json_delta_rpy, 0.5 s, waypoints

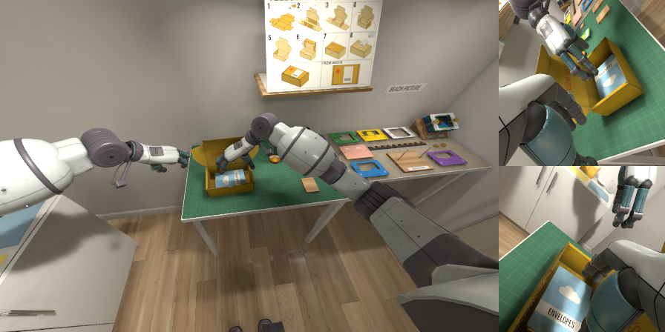R 661 -28 108, 11 0 -99, 0 100 0, 119, tips 21 -14 151, 30 127 154, 6 128 154. L 656 231 172, 41 10 -91, -26 96 -1, 54, tips 21 -21 153, 30 -95 155, 6 -95 155. Base. Head -9 49. Camera 167 -10 686, 65 -10 -75, -15 -99 0

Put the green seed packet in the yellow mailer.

{"right": {"position": {"x": -1.8, "y": -128.5, "z": -7.4}, "rotation": {"roll": 0.3, "pitch": 0.4, "yaw": -3.4}, "grip": 0.78, "thumb": {"thumb_x": 0.1, "thumb_y": 15.1, "thumb_z": 1.9}, "index": {"index_x": -0.1, "index_y": -14.8, "index_z": 0.4}, "middle": {"middle_x": -0.5, "middle_y": -14.8, "middle_z": 0.4}}, "left": {"position": {"x": 0.2, "y": -1.0, "z": 0.1}, "rotation": {"roll": 0.1, "pitch": 0.0, "yaw": 0.0}, "thumb": {"thumb_x": -0.2, "thumb_y": 0.0, "thumb_z": 0.0}, "index": {"index_x": -0.2, "index_y": 0.3, "index_z": -0.1}, "middle": {"middle_x": 0.0, "middle_y": 0.7, "middle_z": 0.0}}, "head": {"pan": -0.1, "tilt": 0.0}}
